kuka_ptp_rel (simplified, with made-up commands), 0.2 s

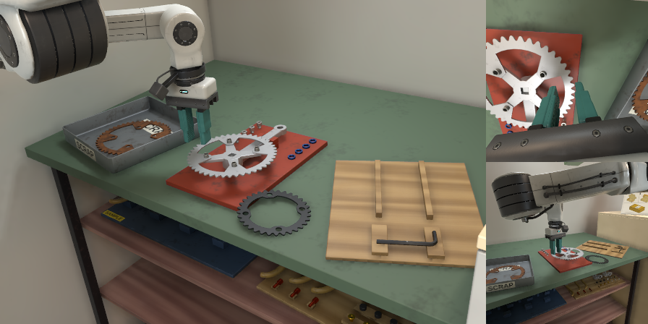R joints -95 79 100 114 -76 -86 -50, 632 219 81, 0 -1 -100, -48 88 0, 28. Torso joints 523. Base. Camera 131 -680 575, 49 72 -48, 80 -60 -9

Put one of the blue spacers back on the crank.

PTP_REL {A1 5.91, A2 -0.06, A3 -1.87, A4 -1.97, A5 -0.75, A6 -1.14, A7 -1.23}
GRIP(24.0)
